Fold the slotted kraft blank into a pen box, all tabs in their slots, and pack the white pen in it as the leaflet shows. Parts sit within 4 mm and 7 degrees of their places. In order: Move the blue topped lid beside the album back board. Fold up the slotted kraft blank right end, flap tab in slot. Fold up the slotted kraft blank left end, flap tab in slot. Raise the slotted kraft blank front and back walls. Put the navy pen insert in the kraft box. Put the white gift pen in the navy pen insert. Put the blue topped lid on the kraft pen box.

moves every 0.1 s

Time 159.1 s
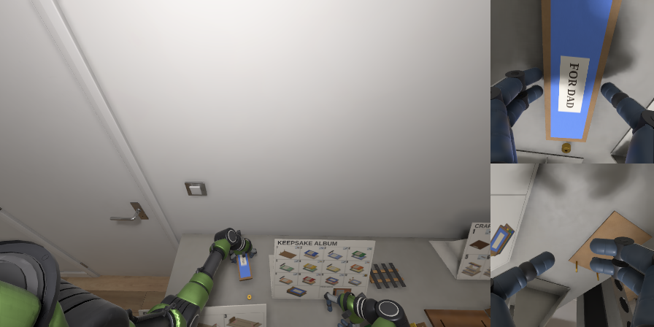C543 R585736287476597491558507419036t500473630i512526630m488526631e545663221 L495753349500600500599500517071t500544645i512457647m488456647e453662271

Li500496500
hold
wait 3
L499493499
L499485499
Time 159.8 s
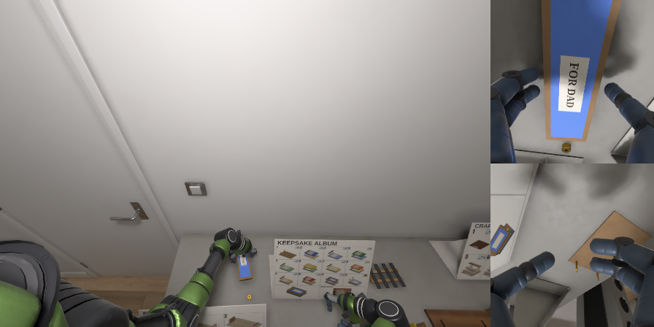C543 R585736287476597491558507419036t500473630i512526630m488526631e545663221 L495753349500600500599500517076t500547645i512454647m488454647e453662271

L499475499
L500467500
L500469499
L500479499
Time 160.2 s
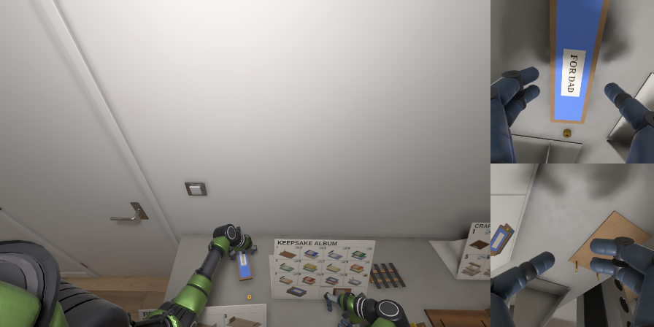C543 R585736287476597491558507419036t500473630i512526630m488526631e545663221 L495743349501600500599499517076t500547645i512454647m488454647e452662268

hold
hold
hold
L488489494
